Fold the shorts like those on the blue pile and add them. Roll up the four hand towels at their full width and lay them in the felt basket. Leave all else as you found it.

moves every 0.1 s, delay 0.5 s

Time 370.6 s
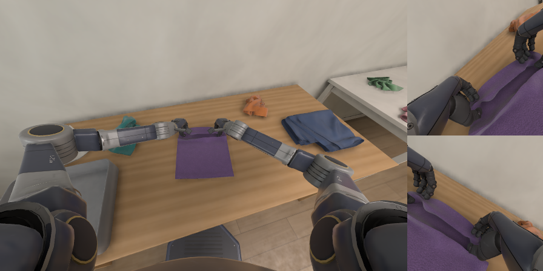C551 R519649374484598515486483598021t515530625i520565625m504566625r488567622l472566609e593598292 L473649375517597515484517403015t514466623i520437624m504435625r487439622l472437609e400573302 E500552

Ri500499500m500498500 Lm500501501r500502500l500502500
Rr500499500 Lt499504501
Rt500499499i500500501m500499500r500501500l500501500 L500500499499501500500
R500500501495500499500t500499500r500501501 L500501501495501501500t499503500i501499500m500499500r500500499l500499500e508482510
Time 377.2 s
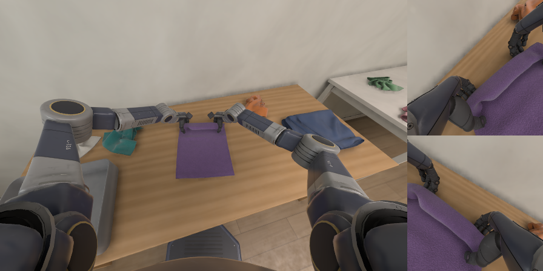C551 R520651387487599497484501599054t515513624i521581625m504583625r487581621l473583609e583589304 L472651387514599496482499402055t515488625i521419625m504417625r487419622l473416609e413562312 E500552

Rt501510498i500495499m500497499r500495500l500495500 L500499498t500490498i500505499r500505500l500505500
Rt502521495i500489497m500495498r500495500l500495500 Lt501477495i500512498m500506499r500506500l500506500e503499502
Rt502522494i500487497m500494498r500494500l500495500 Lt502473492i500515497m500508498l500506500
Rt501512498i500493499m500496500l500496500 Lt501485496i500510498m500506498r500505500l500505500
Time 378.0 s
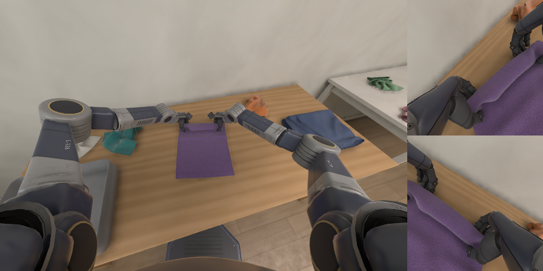C551 R520651386487599496484501599028t516528623i521569624m504572624r487571622l472572609e584589304 L472651386514599496482499402028t515473623i521431625m504428625r487430622l473428609e413561312 E500552

Ri500501501l500498500 Lt500504502r500503500l500503500
Rt500497501i500500501r500498500l500498500 Lt500504502i500499501
Rm500499500r500498500l500498500
Rr500498500l500498500 Lm500501501l500501500
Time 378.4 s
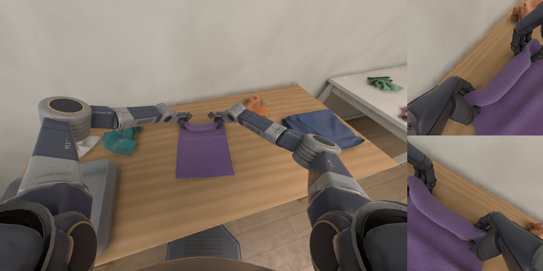C551 R520650386487599497484501599014t516536622i521563624m504568624r487565622l472567609e584589304 L472650386514599496482499402009t516461621i521439624m504435624r487437622l473435609e413560312 E500552

Rr500498500 Lt500501500r500501500l500501500
Rl500499500 Li500501500
R500499500501500501500t500499500r500501500l500501500 L501499500501500500500t500501500i500499500r501500500l500500501
R500499503502500501500i500501500r500503500l500503500e499498500 L501499503502500500500r500497500l500497500
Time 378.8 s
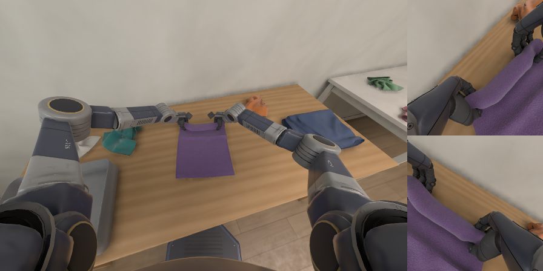C551 R520650386487599497484501599019t515530624i521564625m504566625r487561622l472563609e584589304 L472650386514599496482499402017t515468624i521438625m504435624r487441622l473439609e413560312 E500552

R501498505503500500500t500497501i500503500m500502500r500507500l500507500e498497502 L500498504503500500500t500504500i500496500m500497500r500492500l500492500
R500498505503500500500t500499501i500501500m500499500r500504500l500504500 L500498504503500500500t500501500i500498500m500499500r500494500l500494500
R500498505504501501500 L500498505504499499500
R500498505504501501500t500502500m500499500r500499500l500499500 L500498505504499499500r500502500l500501500
R500498504505500501500t500503499r500495500l500495500 L499499504505499499500t500495499i500503499m500502499r500505500l500506500
R500498505505500501500t501513496i500494498m500498499 L500499504505499499500t501485496i500508498m500504499
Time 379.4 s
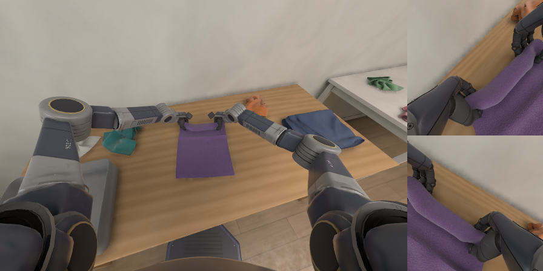C551 R520650387486599497484500599020t515530624i521563625m504565625r487560622l472562609e584589304 L472650387514599497482500402018t515469624i521438625m504436625r488441622l472439609e414561312 E500552

R501499503506501501500t502521493i500490497m500495498 L500499502506499499500t502476491i500512496m500506497
R500499500508502501500t502524491i499488496m500494498 L500499500507499499500t503475490i499512496m500507498e493510495
R500499498508502501500 L500499497508499499500t502485493r500502500l500501500
R500498498508501502500t501515494m500496499r500499500l501499500 L500498497508499498500t501490497i499508498e489522491
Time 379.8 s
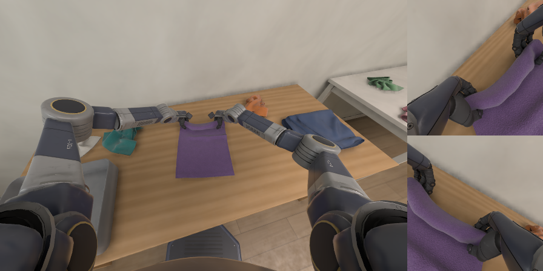C551 R520650390486599503485495599021t515528625i521565625m504565625r487565622l472567609e584589304 L472650390515599503482505402021t515471624i521435625m504435625r488435622l472433609e414561312 E500552

R501499498508501502500t501513495i500492498 L500499498508499498500t501492497i500507498r500503500l500502500
R500499498509501501500t501511496r500498500l500498500 L500499499509499499500t501495499i500506499m500502500l500502500
R500499498509501501500t501508497i500493498m500497499 L500499499509499499500t501498500i500505499r500502500l500503500
R500499498508501502500t501506499i500494499m500497500r500498500l500498500e500513490 L500499498509499498500t500502501i500503499m500501500e494528486
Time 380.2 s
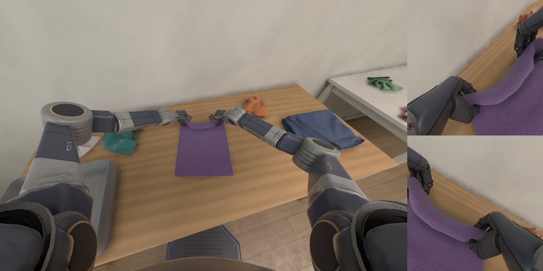C551 R520650392484598513486485598006t516540622i521560624m504562624r487560622l472562609e585592302 L472650392516598512484514402000t516456620i521442623m504440623r488440622l472438609e412564311 E500552

R500499498508501502500t500503499i500496499m500498500 L500499498509499498500t500503501i500502499r500502500
R500499498509501501500t500502500 L500498498509499498500t500504502i500501500
R501499498509501501500t500501500i500497499r500499500l500499500 L500499499509499498500t500504502i500500501m500500501
R500499498509501502500t500499501i500498500m500499500 L500499499509498499500t500504502i500499501m500499501
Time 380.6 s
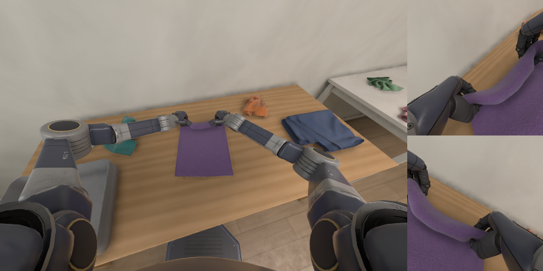C551 R520649392483595525488473595006t516541622i521561624m504562624r487559622l473561609e586598297 L472650392518595524486527405000t516456620i521441624m504441624r488442622l472440609e406576305 E500552

R500499498509502502500t500499501 L500499498509498499500t500503501r500499500
R501499498510502502500t500497501i500499500r500502500l500502500 L500499497510499498500t500504501i500498500m500499500r500497500l500497500
R500500498511501502500t500496501i500500499r500504500l500505500 L500500497511499498500t500505501m500498500r500494500l500495500
R500500497511501502500t500496501i500501500r500505500 L500500497511498498500i500498500l500494500
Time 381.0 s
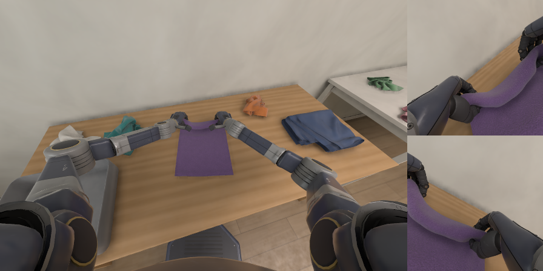C551 R520649393481591537490460591007t516540622i521561625m504562625r487557622l473559609e586605291 L472649392521591537488540409003t515459622i521442624m504441624r488444622l472442609e404588298 E500552

R500499497511502502500t499496500 L500499498512498498500r500496500
R500499497512502502500e470522476 L500499498512498498500e527534471
R501501497508501501500t500499500 L499501497508499499500
hold
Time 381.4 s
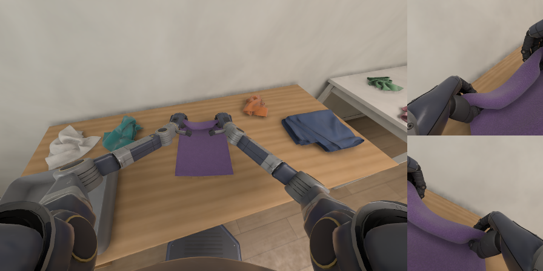C551 R520648393480584550493448585009t515537624i521561625m504562625r487557622l472559609e581615283 L472648392522584549492552415008t515463624i521441625m504440625r488444622l472442609e405602289 E500552

Rt500501500
R500499499501500500500
hold
hold
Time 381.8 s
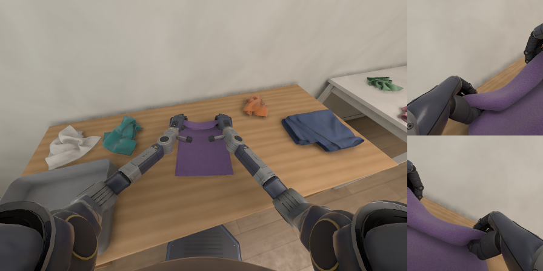C551 R520648393478574564497434575014t515532624i521562625m504561625r487562622l472563609e571625272 L472648392522574564496566425014t515467624i521439625m504439625r488438622l472436609e414618277 E500552

Lt500501500
hold
hold
R501498500
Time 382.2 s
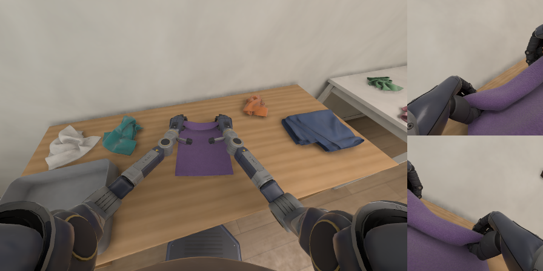C551 R520648392478572566497432573014t515532624i521562625m504561625r487562622l472564609e568626270 L472648392523572565496568427013t515467624i521439625m504439625r488438622l472436609e416620274 E500552

Lt499501500
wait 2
Lt500501500
hold
R500497499498500500500t500499500i500501500m500502500r500502500l500502500 L501498499498500500500t500503500i500498500m500498500r500498500l500499500
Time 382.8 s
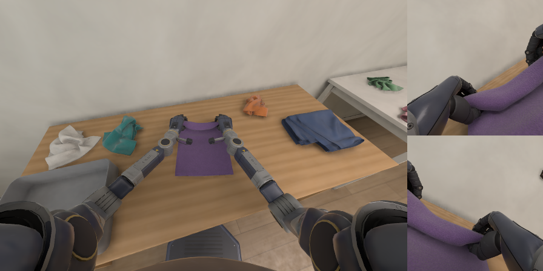C551 R520648393478572566497432573014t515532624i521562625m504561625r487562622l472564609e568626270 L472648392523572566496568427014t515467624i521439625m504439625r488438622l472436609e416620274 E500552

R500496499493500499500 L501497499494501501500t500504500
R500498498490499498500t500497500i500503500m500504500r500503500l500504500 L500497498490502502500t500506500i500496500m500497500r500497500l500497500
R500500496489498497500t500497500 L499499497488502502500t500504500
R500500496489498498500t500496500i500504500m500504500r500504500l500504500 L500499496489501502500t500503500i500496500m500496500r500496500l500496500
R500498496490498498500r500503500 L501499495490501502500t500502500
R500498496491499498500t500496500i500504500m500504500r500504500l500504500 L501499495491502501500t500505500i500496500m500496500r500496500l500496500
R501499496492499499500 L500499496492501501500t500505501
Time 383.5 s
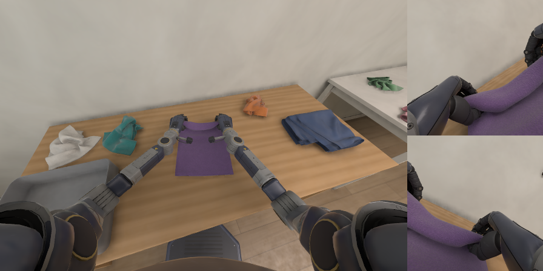C551 R520647393479575563497435576016t515532624i521562625m504562625r487563622l472565609e572624273 L473648392523575562495565424017t515469624i521438625m504437625r488437622l472435609e413617277 E500552

R500499496493499499500t500495500i500504500m500504500r500504500l500504500 L500499496493501502500t501507501i500496500m500496500r500496500l500495500
R500498496494499499500i500503500 L500498496494501501500t501506501
R499498496494499499500t500495500i500505500m500504500r500504500l500504500 L500498496495501501500t501508500i500496500m500495500r500495500l500495500e498479513
R500499496494499499500r500503500 L501499496495501501500m500497500
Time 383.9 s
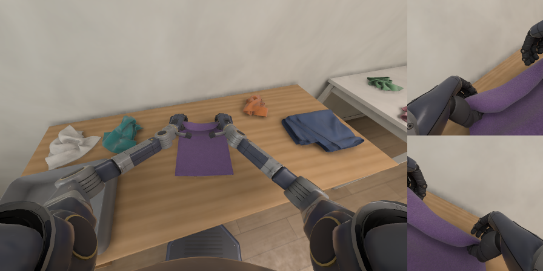C551 R520648391480584550493448585024t515528624i521566625m504567625r487567622l472569609e582615282 L472648390521585549492552415024t515473624i521434625m504434625r488433622l472431609e405603287 E500552

R500499495495499499500t501496500i500504500m500504500r500505500l500505500 L500499496495501501500t500508500i500496500m500496500r500496500l500496500
R500499496496500500500i500503500m500503500r500503500l500503500e504490507 L500499496496501501500t499506500
R500499496496500500500t500495500i500504500m500505500r500504500l500505500 L500499495496500501500t499507500i500495500m500496500r500496500l500496500
R500498496497499499500m500503500r500503500l500503500 L500499495496500501500
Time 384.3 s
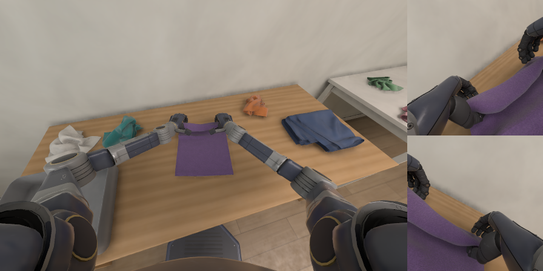C551 R520648389481590540491458590032t515523624i521570625m504571625r487571622l472573609e586609287 L472648388521590539489542410034t515478625i521429625m504429625r488429622l472427610e402594293 E500552

R500499495497499499500t500495500i500504500m500504500r500505500l500504500 L500499495497501501500t499506499i500495500m500495500r500495500l500496500
R500499495497500500500i500503500m500503500 L500499495497501500500
R500499496497500500500r500502500 L500499496497500500500
Lt500501500
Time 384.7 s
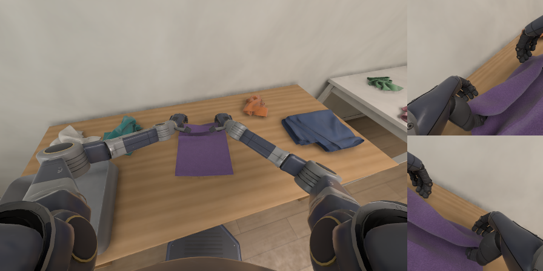C551 R520648387482593533490465593041t515519624i521575626m504575625r487576622l472578609e588604290 L472648387520592533487535407045t516485624i521425625m504425625r488424622l472422610e401586297 E500552

Lt500499500
Lt500498501
Lt500497501
Lt500496501i500501500m500501500r500501500
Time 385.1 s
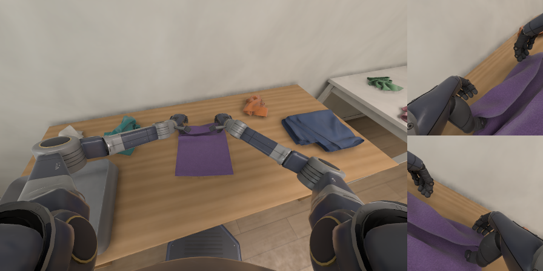C551 R520648385482594528489470595050t515514624i521579626m504579625r487580622l472582609e590602292 L472648385519594527487530406056t515491624i521420625m504420625r488420622l472418610e400582299 E500552

L500500505t500494500i500502500r500506500l500505500
L501500511499501501500t500498500i500501500r500501500l500500499
L501499513498501501500l500499500
L501499513498500500500
L500500513498500500500
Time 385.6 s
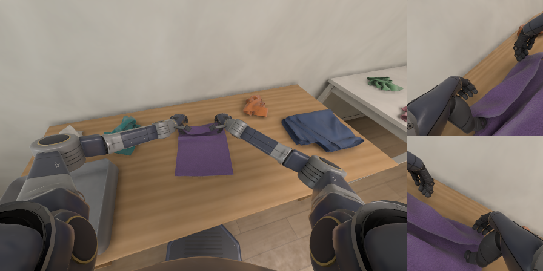C551 R520648385482595526488471595052t515513624i521580626m504580625r487581622l472582609e590601292 L472648384519595526487529405056t515490624i521420625m504419625r488419622l472418610e401580300 E500552

L500500513
L500499514499500500500e515485513
Rm500499500 L500500512497500501500e518481515
R500496499496499499500 L500494508495501501500
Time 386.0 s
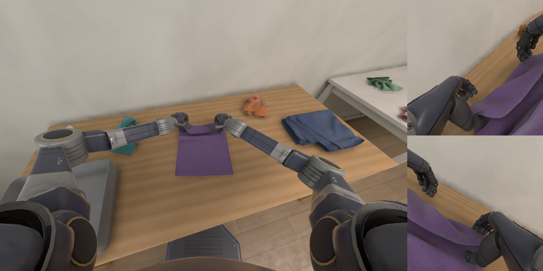C551 R520648385482595526488471595052t515513624i521580626m504580625r487581622l472582609e590601292 L472648389518595524486527405051t515486624i521421625m504420625r487421622l472419609e403578303 E500552

R500492499492499498500 L500489502493501501500i500499500m500499500r500499500
R500492497494499499500 L499490495495500501500
R500494495 L499495488499500500500
R500495494501500500500 L498497485501500500500
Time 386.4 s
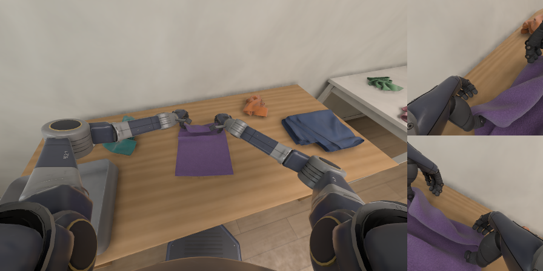C551 R520648385482595526488471595052t515513624i521580626m504580625r487581622l472582609e590601292 L472649395518596522486524404051t515486625i521421625m504420625r487420622l472417610e409572308 E500552

R499495495 L498497485502500500500
R500496495501500500500 L499498486502500500500
R501496495501500500500m500501500l500501500 L499497486502500499500l500499500
R501495496501500500500 L499495487502499499500
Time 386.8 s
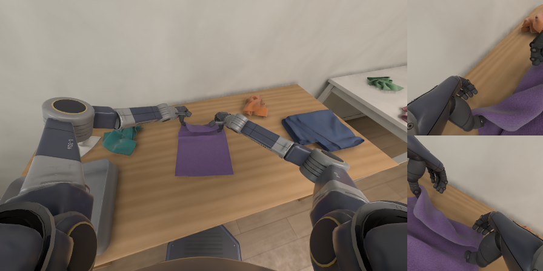C551 R520645384483597519487479597052t515513624i521580626m504580625r487581622l472582609e590596295 L472646396517598514484516403052t515486625i521420625m504420625r487420622l472417610e414561312 E500552

R501494496502500500500e503497499 L499494487502499500500e490504493
R502493496 L499493487503500500500e491504493
R502494497501501501500 L499493487503500500500e490504492
R502494497 L499493487502500499500
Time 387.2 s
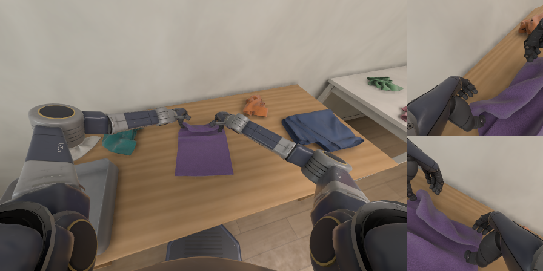C551 R520644383483597520487478597052t515513624i521580626m504580625r487581622l472582609e592597294 L472644391517597516484518403052t515486625i521420625m504419625r487419622l472417610e408564309 E500552

R502494497501500500500 L500493488502500499500
R502495498 L500496492
hold
L500499499
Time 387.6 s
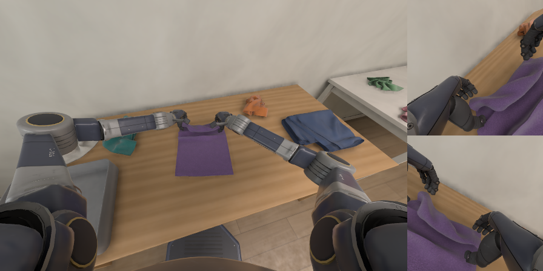C551 R520642381483596522487476596052t515513624i521580626m504580625r487581622l472583609e593596293 L471642385517596520485523404052t515486625i521420625m504419625r487419622l472416610e402567304 E500552

hold
hold
hold
R500500498
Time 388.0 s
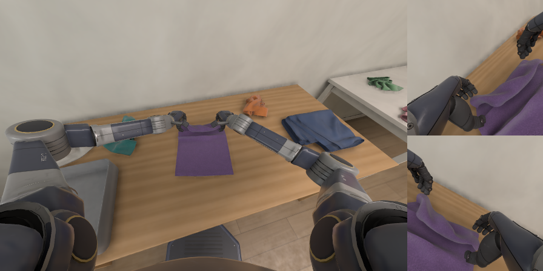C551 R521639381483596523488474596052t515513624i521580626m504580625r487581622l472583609e594596292 L471640381518596523486525404052t515486625i521420625m504419625r487419622l472416610e398568301 E500552

hold
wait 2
R501500483498500499500 L501500483498499501500
R502501467496500498500 L501500466496498502500
R503500461495500498500e511503486 L501500459496498502500e491497492
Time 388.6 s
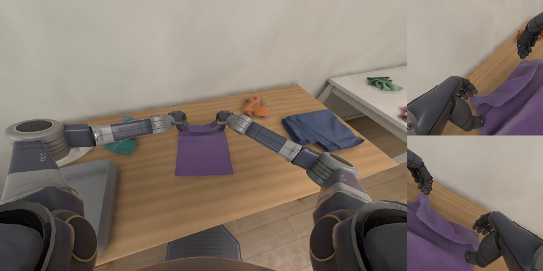C551 R521639380483596523488474596052t515513624i521580626m504580625r487581622l472583609e594596292 L471640381518596523486525404052t515486625i521420625m504419625r487419622l472416610e398568301 E500552

R503500461495500498500e511501488 L502500459495499502500
R503501461495501498500e510502487 L502501460494499503500
R503502462494500497500 L501502461494498503500
R504502462494500497500 L502502461495498502500
R504502461494500498500 L502502460495499502500
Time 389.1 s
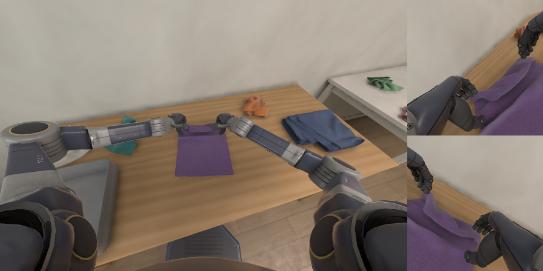C551 R522640373484597521487477597052t515513624i521580626m504581625r487581622l472583609e596598289 L471640374517597520487522403052t515486625i521420625m504419625r487419622l472416610e396569298 E500552

R503501461494500498500e507500489 L502501460494499502500e497498497
R503501462495500497500e507499491 L501501461494498503500e499497499
R504501462495500497500e506500490 L501501461495498503500
R503504465495500498500e505502489 L502504463495499502500
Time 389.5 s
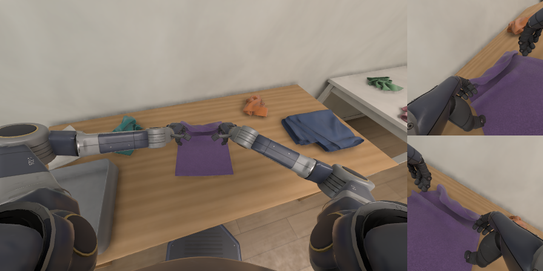C551 R523640357487598514487485598052t515513624i521580626m504581625r487581622l472583609e601599283 L471640357513598513489515402052t515486625i521420625m504419625r487419622l472416610e392567296 E500552

R502516478497500498500e502505490 L501516477
R500527491e499508491 L500527492
R500525499e498507493 L500525499
R500515500e499504496 L500515500
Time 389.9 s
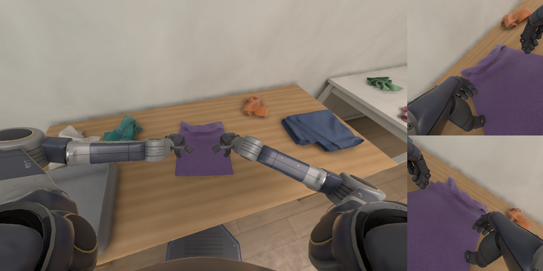C551 R525641340491599506487493599052t515513624i521580626m504581625r487581622l472583609e604600277 L472641339509599506491507401052t515486625i521420625m504419625r487419622l472416610e391568294 E500552

L501506499
hold
R500502499
Rt500499500 L500502500t501501500
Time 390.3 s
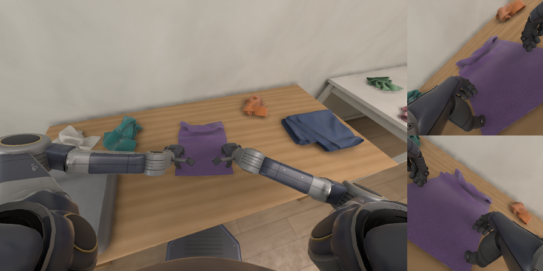C551 R526647330493600502487497599052t515513624i521580626m504581625r487581622l472583609e605602272 L472648329508600502492502400052t515486625i521420625m504419625r487419622l472416610e391573293 E500552

Rt500500501r500497500l500497500 Lt501498500i500502500m500502500r500502500l500503500
Rt500507500i500496500m500498500r500494500l500494500 Lt501493499i500503500m500501500r500505500l500506500
Rt501515498i500492499m500496499 Lt501485498i500507500m500503500
Rt502526495i499486498m500493499l500496500 L500501499501500500500t502473494i500513498m500507499r500504500l500504500
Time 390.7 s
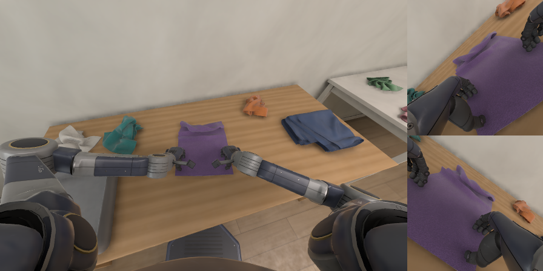C551 R526651330493600502487497599052t515514624i521580626m504581625r487581622l472583609e605603271 L472651329508600501492502400052t514486624i521420625m504419625r487419622l472416610e391575293 E500552

R501502500t503535489i499481496m500489498r500496500l500496500 Lt503466490i500519496m500511498r500504500l500503500
Rt502526492m500489499r500495500l501495500 L499501499i500516496m500511498r500506500l500505500
Rt501511496m500491499r500493500l501493500 Lt501487496i500510498m500509499r500508500l500508500
Rt499499502i500495500m500495500r500492500l500492500 Lt499502502i500503500r500508500l500508500
R501500499501500501500t499496502i500496500l500493500 Lt499506504i500502501m500503501r500507500l500507500
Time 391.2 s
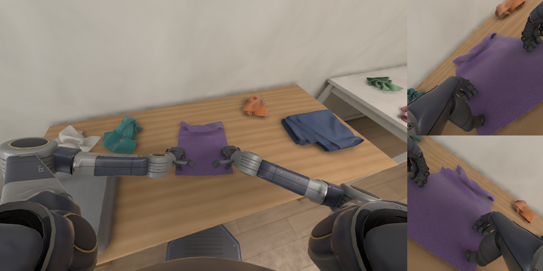C551 R526651330493600501487498599046t515518624i521577625m504579625r487576622l472578609e605603271 L472651330508600501492502400046t515482624i521423625m504420625r487423622l472421610e391575293 E500552

R501500499t499493504i500498501m500499501r500497500l500497500 Lt499509505i500500501r500505500l501505500
Rt498484505i501503501m500500502r500501500l500501500 L500500499501500500500t499508504m500501501r500504500l501504500
Rt498483505i501504502r500502500 Lt499506503i500499501r500504500l500504500
R501500499501501500500t499490503i501501501m500499501r500499500l500499500 L499501499t499503501i500500501m500501501
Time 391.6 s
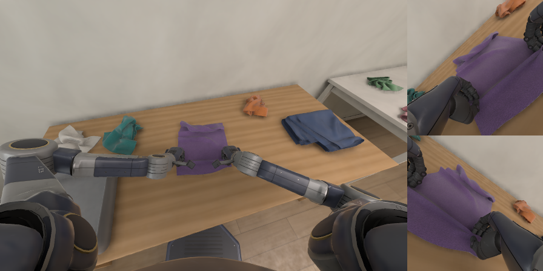C551 R526651330493600502487498599006t517545618i520564623m504568623r487570622l473573609e605603270 L472652329507600502492503400002t517452616i521438622m504432623r488429622l472427610e391576293 E500552

Rt500501500m500501500r500496500l500496500 Lt500496499i500503500m500503500
Rt501512497i499494498m500499499r500495500l500495500 L499500499501499500500t501491497i500506499m500504500r500502500l500501500
Rt502522493i499490496m500496498 Lt502483494i499509497m500506499l500501500
R501501499501500500500t503529488i499485495m500493498 L499501499501500500500t502482492i499510496m500507498r500502500l500502500
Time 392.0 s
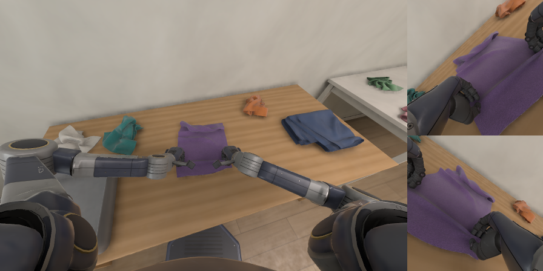C551 R526651330492600503487496599012t516538622i521563624m504566624r487565622l473567609e606604270 L472651329507600503492504400008t516460621i521439623m504435624r488436622l473435610e391576293 E500552

R501501499502500500500t503526487i499486495m500493498 L499501499501500500500t502483492i499510496m500507498r500503499l500503500
R501500499502500500500t503524487i499485494m500493498r500499500l500499500 L499500499502500500500t502483491i500513495m501506498
R500500499502500500500t503524487i499484494r500498500l500498500 L500500499502500500500t503483491i500515495m501505499r500503500l500502500
R500500499502500500500m501493498 L500500499502500500500t503483491i499516494m500504499r500503500l500502500
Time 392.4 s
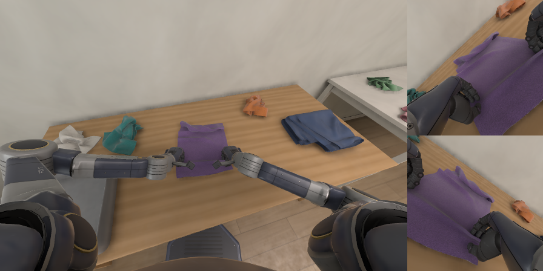C551 R526651330492600503488496599017t515533623i521564625m504566625r487563622l472565609e605604269 L471651329508600504492505400005t516459621i521441624m504437624r488439622l472437610e391577292 E500552

R501500498503500500500t504524487i500483494m501492498r500498500l500498500 L500500499503499500500t503483491i498516494m500505499r500503500l500503500
R501500498503500501500t504525487r500498500 L500500498503499499500t499510506i500501501m499500502r500505500l500506500
Ri500482493l500498500 L500500498502500499500t500509506m500500503r500505500l500506500
Rt504526486m500491497r500498500 Li501503501m500501502r500505500l501506500
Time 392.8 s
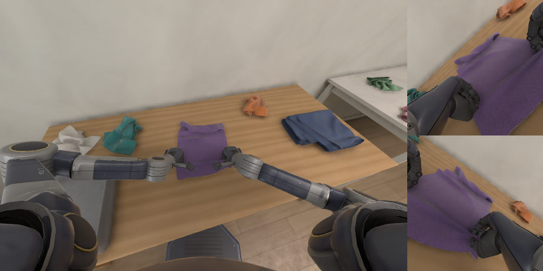C551 R526651330492600506488494599003t516543621i520560624m504562623r487561622l472563609e606604268 L471652329508600506492506401000t516450618i521443624m504444622r488442621l472440610e391577291 E500552

Ri500481493 Lt500502502i500505500m500503501r500505500l501505499
Lt500499502i500506500m500504501r500505500
Ri499481493r500499500l500499500 Li500507499m500504500
Rt502527485r500499500 Lt500497500i500508498m500505500
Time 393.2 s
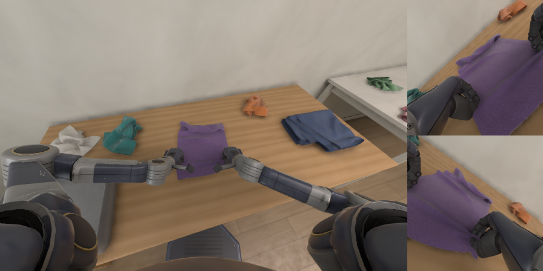C551 R526651330492599509488490599002t516544621i520560624m504562624r488559622l472561609e606605266 L471652329508599509493510401000t515449618i520443624m504446623r488445621l472443610e390579290 E500552

R500499499t502527485m501491496 L499501499499500500500t501490496i499510496m500505498
R501495500496500499500i498481492r500499500l500499500 L499496499495500501500t503476489i498517493m501509496
R501489501493500498500t503527485 L499490500493500501500t505462480i497523489m501512494e501480510
R500483502497500499500r500499500 L499484502t506462479i496524489m501512494
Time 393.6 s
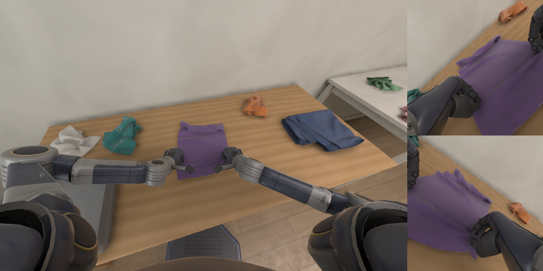C551 R526651330491599510488489599002t517544621i523560625m504561624r488557622l472559609e606605266 L471651329508599511492511401000t515456624i521445626m504448625r488451622l473451609e390579290 E500552

R500480501502500501500 L500480501502500500500
R500479501504500501500i499480492 L500479501504500500500t507469482i496523489
R500481501504500500500 L500481501504500499500m502512494
R499489501e501496504 L500489501503500499500t501509502i499500500m501499500r500496500l500496500
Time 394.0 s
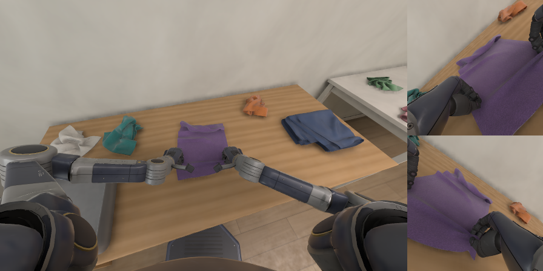C551 R527651330492599507488492599001t517544621i522560625m504561624r487556622l472558609e606604267 L471650329508599508493508401000t515454624i523448626m504450626r488453622l473451609e390578291 E500552

R500497500t502528485e501497502
Re501499500 Lr500496500
Rm500490496r500499500
Rl500499500 Lt501500499i499504498m500500499
